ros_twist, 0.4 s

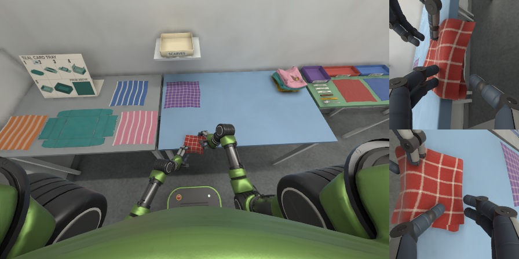R 467 -60 790, 49 50 -71, 83 -1 56, 29, tips 0 -23 145, 12 23 147, -12 23 147. L 399 32 748, 73 -52 -43, -50 1 -87, 47, tips 0 33 146, 12 -32 147, -12 -31 146. Base. Camera 96 -3 1608, 48 -2 -88, -4 -100 0

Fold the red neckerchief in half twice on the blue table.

right_twist: {linear: {x: 0.000, y: 0.000, z: 0.000}, angular: {x: 0.00, y: 0.00, z: 0.00}}
right_gripper: {position: 0.031}
right_thumb: {thumb_x: 0.000, thumb_y: 0.000, thumb_z: 0.000}
right_index: {index_x: 0.000, index_y: 0.000, index_z: 0.000}
right_middle: {middle_x: 0.000, middle_y: 0.000, middle_z: 0.000}
left_twist: {linear: {x: -0.025, y: 0.002, z: 0.029}, angular: {x: 0.00, y: -0.01, z: 0.00}}
left_gripper: {position: 0.044}
left_thumb: {thumb_x: 0.000, thumb_y: 0.000, thumb_z: 0.000}
left_index: {index_x: 0.000, index_y: 0.000, index_z: 0.000}
left_middle: {middle_x: 0.000, middle_y: -0.002, middle_z: 0.002}
cmd_vel: {linear: {x: 0.000, y: 0.000}, angular: {z: 0.000}}
